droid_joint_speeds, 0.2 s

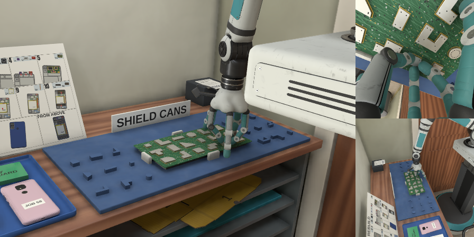R joints 23 54 110 1 15 97, 479 -178 40, 1 0 -100, -52 -86 -1, 12, tips 0 -13 145, 93 -30 143, 8 12 145, -10 11 146, -92 -30 143. Torso joints 888. Base. Camera -129 623 474, 66 -66 -36, -69 -72 5

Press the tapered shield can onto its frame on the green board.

[0.00, -0.06, 0.04, 0.00, 0.01, 0.01, 1.00, 0.000, -0.005, 0.005, 0.006, -0.001, -0.003, 0.005, 0.011, 0.005, -0.006, 0.006, 0.004, -0.011, -0.002, 0.002, -0.001, 0.000, 0.000, 0.00]
